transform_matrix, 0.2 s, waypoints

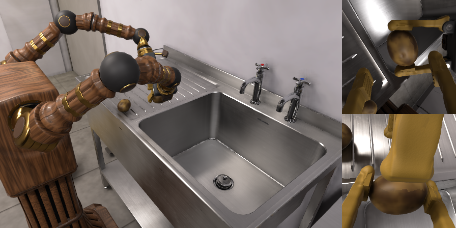R 516 -154 365, 22 65 -73, 94 -34 -2, 70. L 516 -110 409, -13 -63 -77, -10 -76 64, 82. Camera -10 -939 889, 50 68 -54, 80 -60 0
right matrix: 0.256 0.942 0.217 0.516 0.681 -0.335 0.652 -0.154 0.686 -0.019 -0.727 0.365; gripper: 0.070
left matrix: 0.986 -0.103 -0.131 0.516 -0.162 -0.763 -0.626 -0.110 -0.036 0.638 -0.769 0.409; gripper: 0.082

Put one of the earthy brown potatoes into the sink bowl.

right matrix: 0.373 0.887 0.273 0.536 0.674 -0.461 0.577 -0.201 0.638 -0.031 -0.769 0.330; gripper: 0.061
left matrix: 0.998 0.025 -0.064 0.514 -0.011 -0.862 -0.507 -0.088 -0.068 0.507 -0.859 0.425; gripper: 0.085
